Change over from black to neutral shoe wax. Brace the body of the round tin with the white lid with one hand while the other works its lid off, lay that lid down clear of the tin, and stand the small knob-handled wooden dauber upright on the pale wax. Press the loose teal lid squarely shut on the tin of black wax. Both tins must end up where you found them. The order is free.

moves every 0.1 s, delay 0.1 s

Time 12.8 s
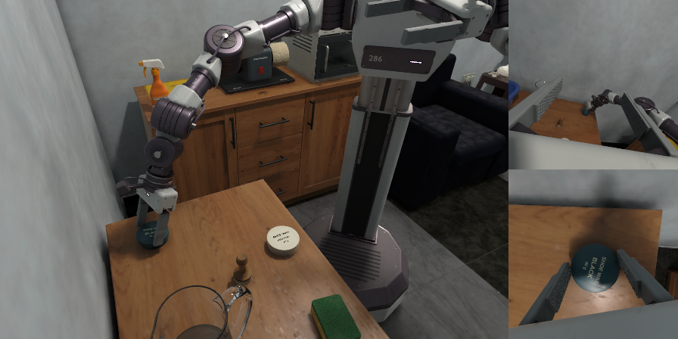C536 R430656395472592474432500573079e480560460 L552531392403507476475484596104e663562385

R503499503 L498523503499499500500
R504490502 L497539504498498500500
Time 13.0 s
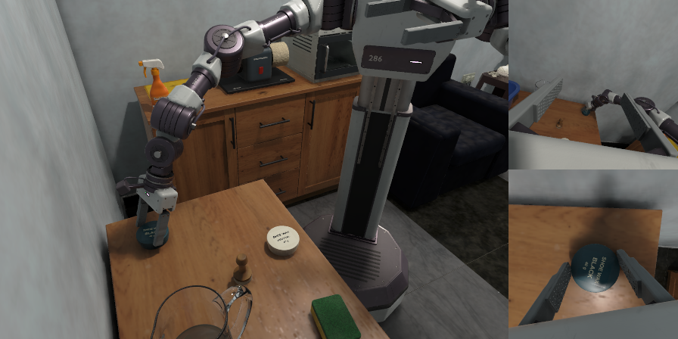C536 R430656395472593474432500573079e481560460 L552532392403507476475484596104e663563385

R507479501 L496547505498498501500
R521474500500497500500 L496554506498498501500
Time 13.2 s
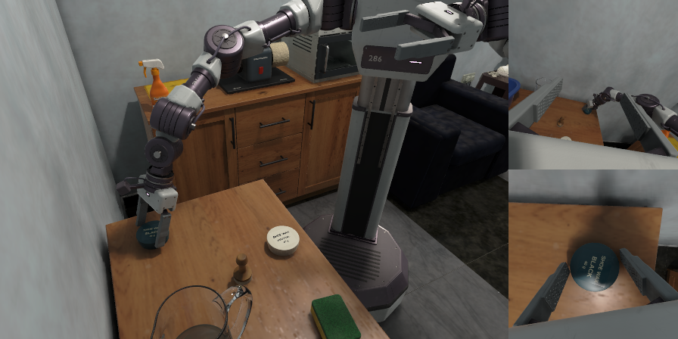C536 R431656395473593475432500573093e480560460 L551539393403507475474485595104e662570387

R536478500500494500500 L496554506497497501500
R550485499500491500500 L496555506497497500500
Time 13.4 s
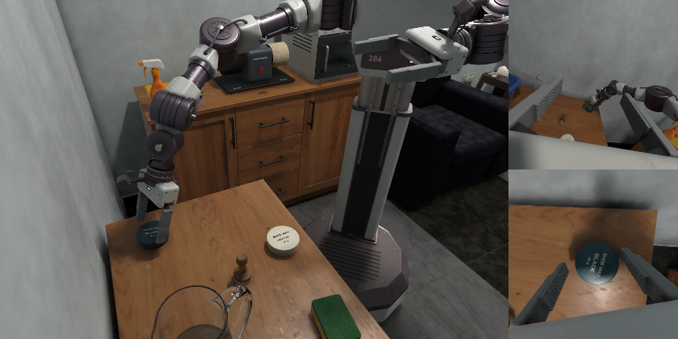C536 R433651395473593474431500573094e478555463 L549550394404506474473486595104e662585393

R556492498500490500500 L496555505497497500500
R561496497501489500500 L495556505498497501500
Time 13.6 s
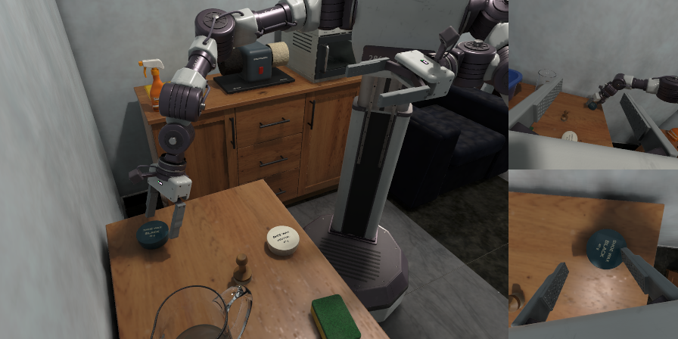C536 R442648395474593473427500569094e475552467 L548561395404506472471488595104e661600402

R562497497501489500503 L495557504498497501497
R562497497500490499503e504494492 L495556505497497501500
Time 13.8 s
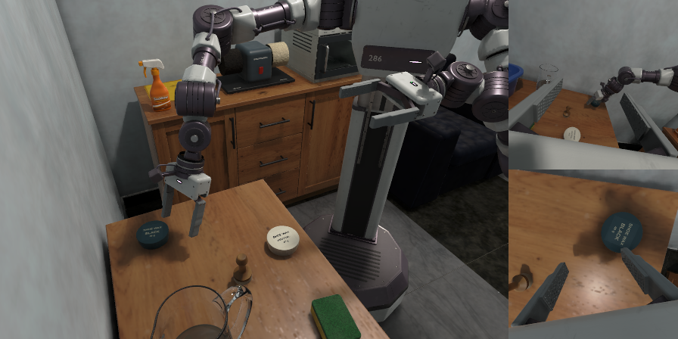C536 R454647394476593471422500563094e474550469 L547572396405505470469490595104e661614416

R562497497500490499500e505495490 L495556505497497500500
R561497498501490499500 L496555505497497500500
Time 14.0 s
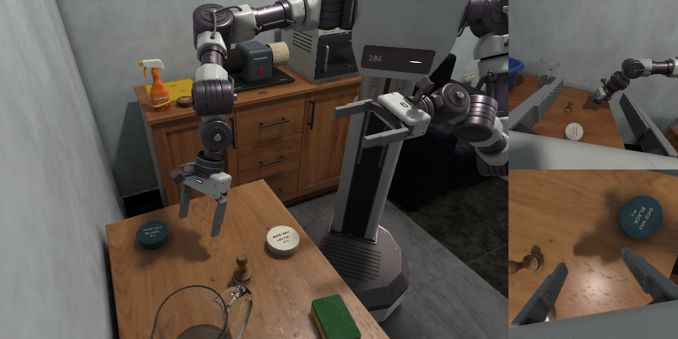C536 R466646393478593470418500557097e474549468 L546584397405504468468491594101e660623431

R561497498501489500500 L495555505497497500500
R561498497500489500500 L495557505497497500500
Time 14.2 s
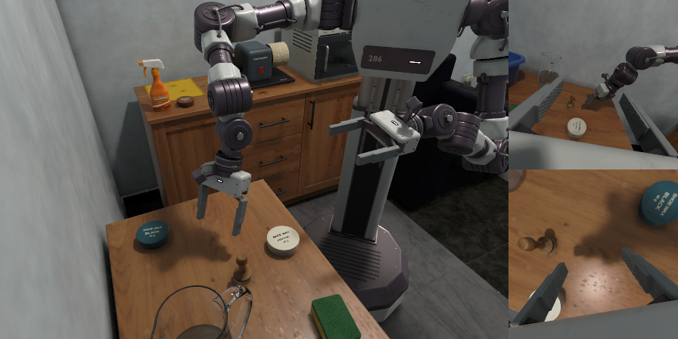C536 R478646392481593468414500552097e476548466 L545595397406504466466493594101e660629443

R560497498500490500500 L495555504497497501497
R559497497500490499500 L495556505497498501500
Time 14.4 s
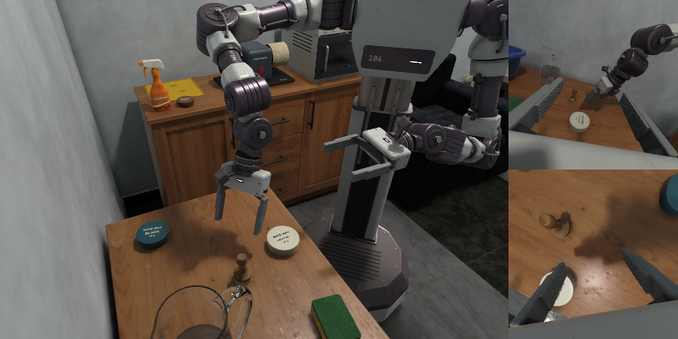C536 R490646392483593467411499545097e478549462 L543606398407503464464495593101e660631453

R555497498501490499500e516499477 L495555505498498500500
R544498499501492500500e516499479 L495555505498497500500
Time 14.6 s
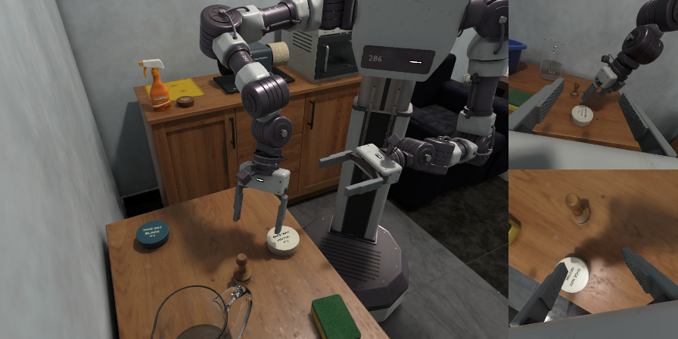C536 R502645391486593466408500539097e480549458 L542617399407502463463496593098e660632459

R531498499500495500500e513499484 L493555505498497500500e495500505
R516499500 L490552502498498500500e495499488
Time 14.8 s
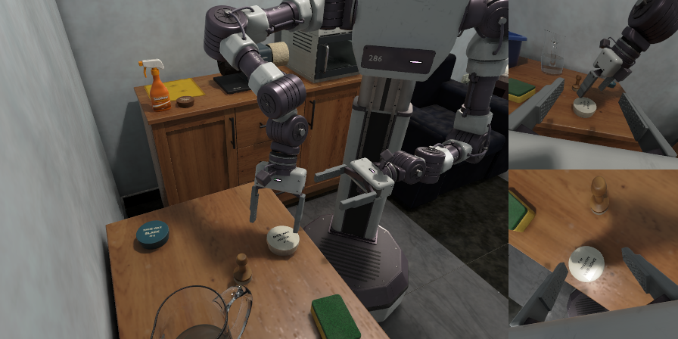C536 R511645390488593466406500533097e483548454 L541629400408501461461497592098e659633463

R506499501500499500500 L486548498498498500500e491498475
L482542494e483497473
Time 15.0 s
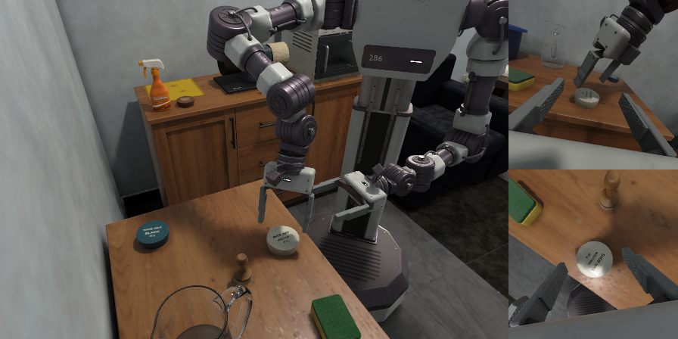C536 R515645390488593465405500531097e485548452 L539639401408500460460499592098e659632462

L480535493e477496474
L481526492e476496477
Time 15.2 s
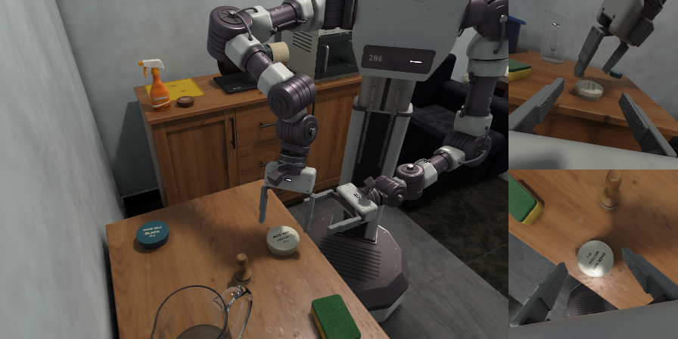C536 R515645390489593465405500531097e485548452 L535648400409499459459500591098e656632457

L485517494e480496482
R501499501 L492509497500500499500
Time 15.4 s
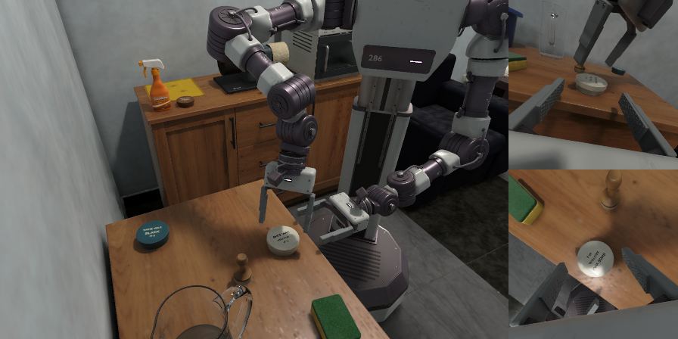C536 R515645390489593466405500531097e485548452 L531654398409499459459500591098e651631452

hold
hold
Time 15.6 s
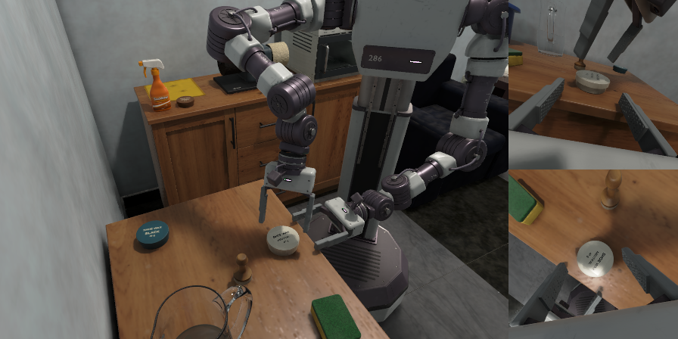C536 R515645390489593466405500531097e485548452 L529657397409500459459500591098e648631450

hold
hold
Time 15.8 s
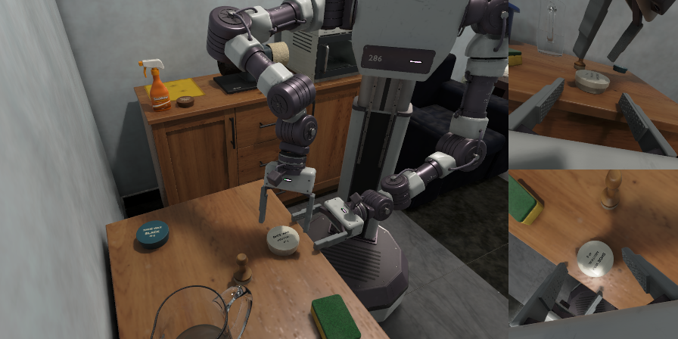C536 R515645390489593465405500531097e485548452 L529657397409500459459500591098e648631450

hold
L502499500
hold
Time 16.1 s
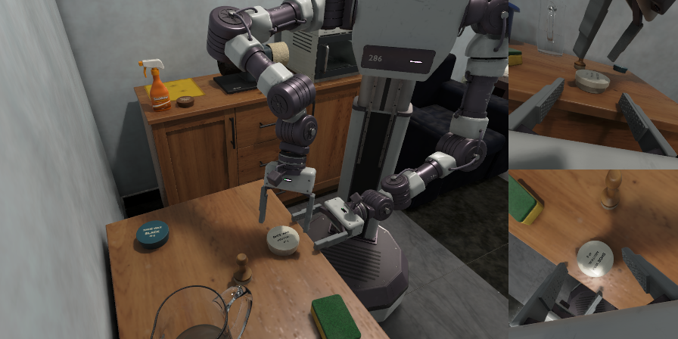C536 R515645390489593466405500531097e485548452 L529657397409500459459500591098e648631450

hold
hold
R500507498
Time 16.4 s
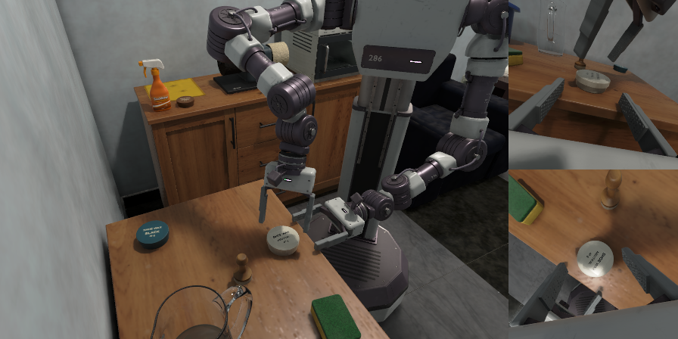C536 R515645390489593466405500531097e485548452 L529657397409500459459500591098e648631450

R499515496
R499521495
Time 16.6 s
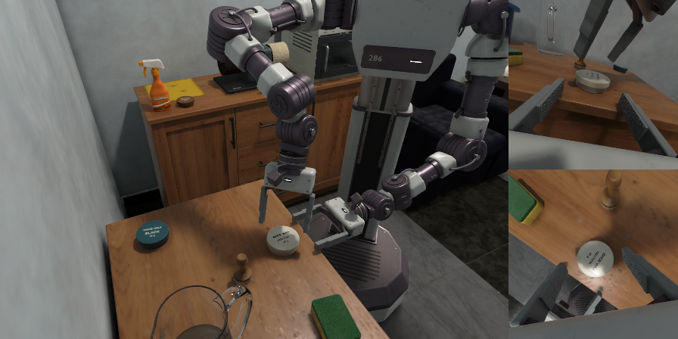C536 R515645390489593465405500531097e485549452 L529657397409500459459500591098e648631450

R500521496500500500497
R501518498
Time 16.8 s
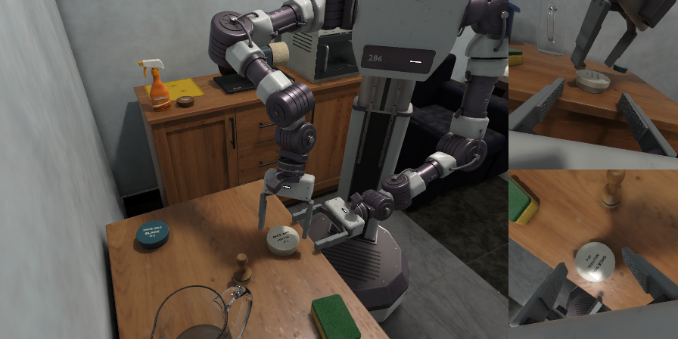C536 R515650389489593466405500531097e486552451 L529657397409500459459500591098e649631450

R501514500
R501508501
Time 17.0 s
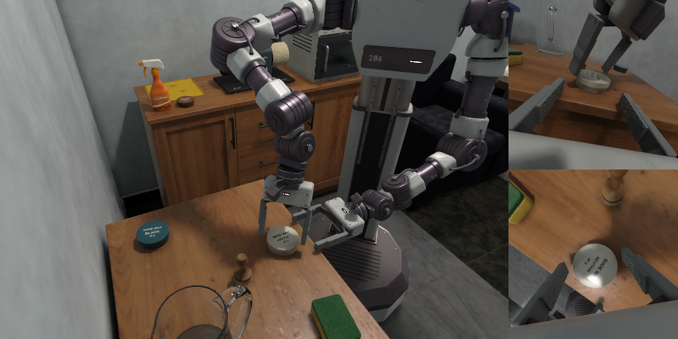C536 R514654388489593466405500531094e487555450 L529657397409500459459500591098e648631450

hold
hold
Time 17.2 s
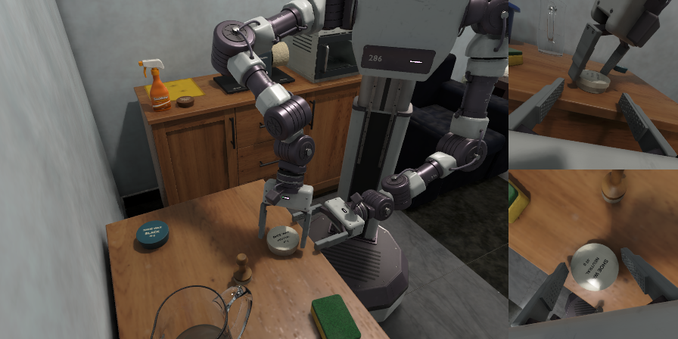C536 R514656388489593466405500531094e487556450 L529657397409500459459500591098e648631450

R501499501500500500476
hold
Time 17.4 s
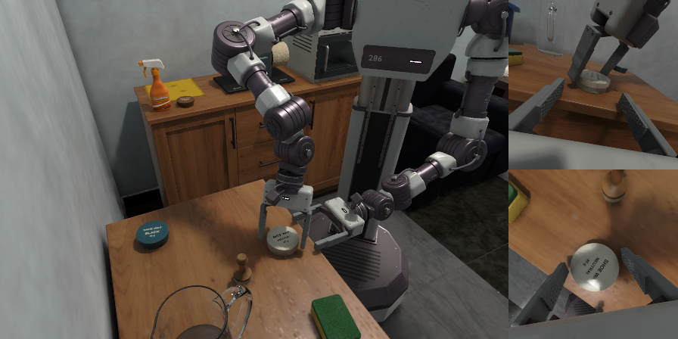C536 R514656388489593466405500531094e487556450 L529657397409500459459500591098e649631450

hold
hold
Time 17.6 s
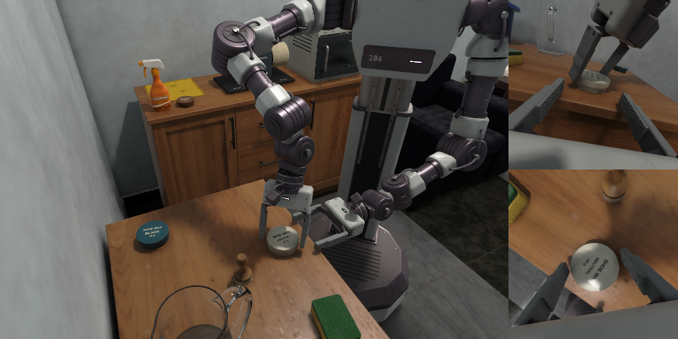C536 R514656388489593466405500531087e487556451 L529657397409500459459500591098e649631450

hold
hold
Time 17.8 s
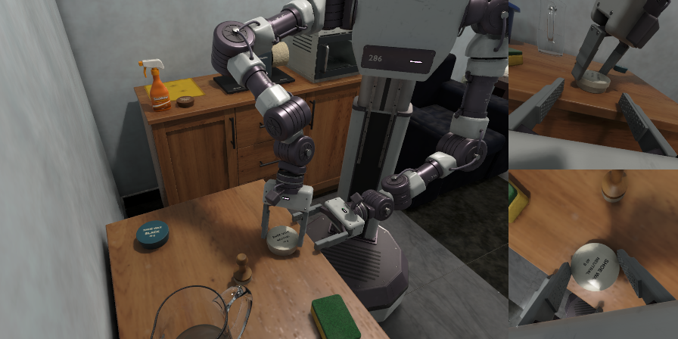C536 R514656388489593466405500531080e487556451 L529657397409500459459500591098e649631450

hold
hold
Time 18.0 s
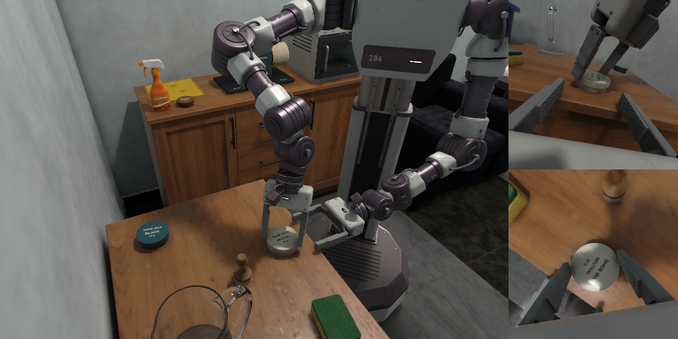C536 R514656388489593466405500531079e487556451 L529657397409500459459500591098e648631450

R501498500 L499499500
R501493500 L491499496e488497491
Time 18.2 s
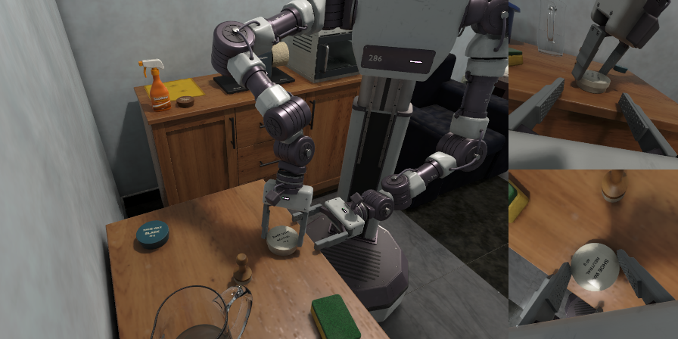C536 R514656388489593466405500531079e487556451 L529657397409500459459500591098e648631450

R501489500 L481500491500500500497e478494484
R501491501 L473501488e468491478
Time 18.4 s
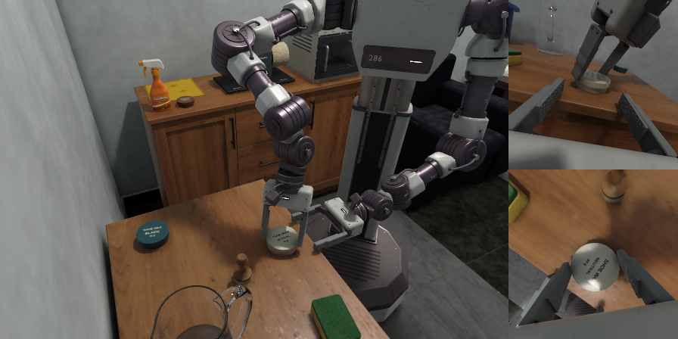C536 R514656388489593466405500531079e487556451 L528657396409500459459500591098e647630449

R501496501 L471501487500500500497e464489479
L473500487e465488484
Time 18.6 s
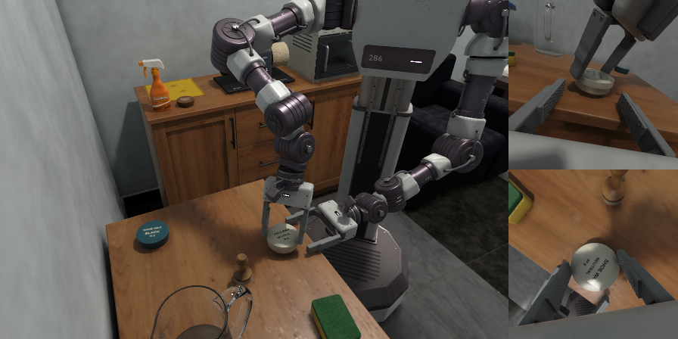C536 R515654388489593466405500531080e487555451 L522657394409500459459500591095e641629445

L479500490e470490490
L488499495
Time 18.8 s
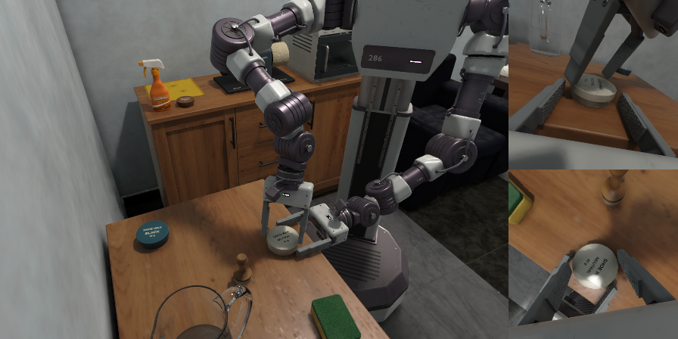C536 R514654388489593466405500531080e487554451 L516657391409500459459500591094e634626442

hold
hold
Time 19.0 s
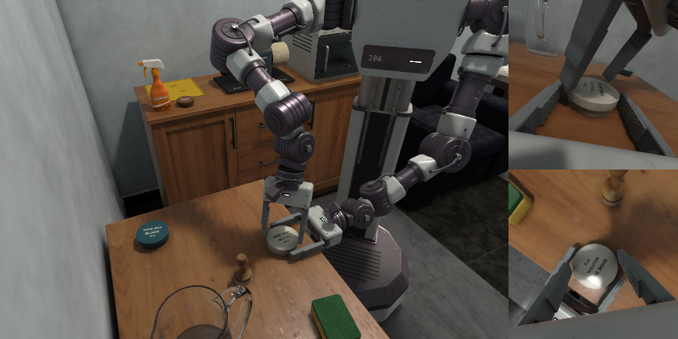C536 R514654388489593466405500531080e487554451 L513657390409500459459500591094e630625441

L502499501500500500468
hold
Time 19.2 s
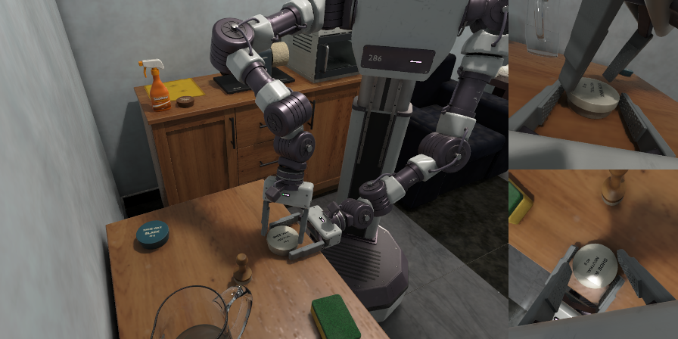C536 R514654388489593466405500531080e487554451 L513657390409500459459500591094e630625441

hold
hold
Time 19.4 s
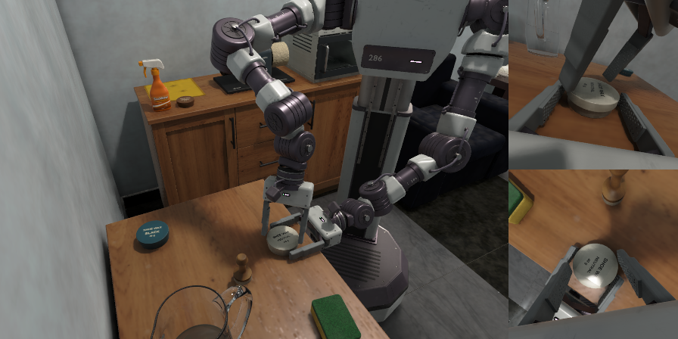C536 R515654388489593466405500531079e487554451 L513657390409500459459500591089e630625441

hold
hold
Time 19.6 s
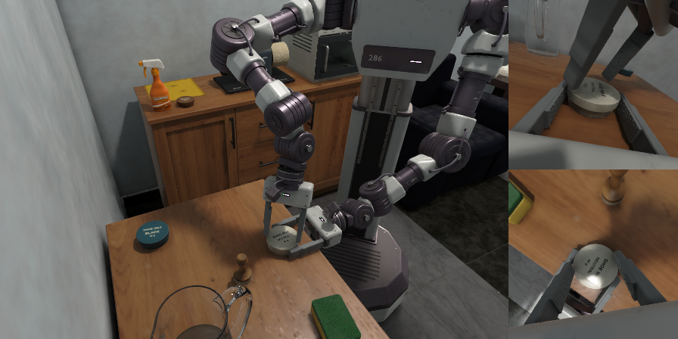C536 R514654388489593466405500531070e487555451 L513658390409500459459500591080e630625441

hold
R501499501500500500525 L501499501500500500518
